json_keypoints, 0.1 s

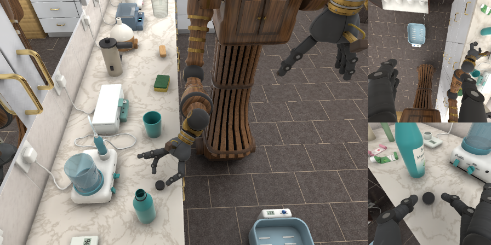R 706 -420 914, 55 -56 -62, -67 -74 7, 48, tips 0 -34 145, 23 103 129, 0 32 147, -23 100 131. L 665 -29 1325, 0 0 -100, 0 -100 0, 126, tips 0 76 145, 23 -74 147, 0 -74 147, -23 -74 147. Camera 1139 -359 1699, -65 3 -76, 4 100 0
{"right": {"points": [639.2, -352.3, 987.7, 728.3, -394.5, 911.2, 682.7, -444.8, 916.2], "thumb": [0.0, -33.8, 144.7], "index": [23.0, 102.6, 129.2], "middle": [0.0, 31.9, 146.5], "ring": [-23.0, 100.2, 131.4]}, "left": {"points": [664.2, -28.5, 1444.8, 664.4, -101.7, 1324.9, 664.7, 44.4, 1324.8], "thumb": [0.0, 75.7, 144.9], "index": [23.0, -74.1, 146.5], "middle": [0.0, -74.1, 146.5], "ring": [-23.0, -74.1, 146.5]}}

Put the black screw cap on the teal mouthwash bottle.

{"right": {"points": [639.8, -349.7, 988.0, 729.0, -391.6, 911.4, 683.4, -442.1, 916.4], "thumb": [0.0, -33.8, 144.8], "index": [23.0, 102.1, 129.9], "middle": [0.0, 32.3, 146.6], "ring": [-23.0, 103.5, 128.2]}, "left": {"points": [664.9, -28.2, 1444.4, 665.0, -101.3, 1324.4, 665.2, 44.8, 1324.3]}}
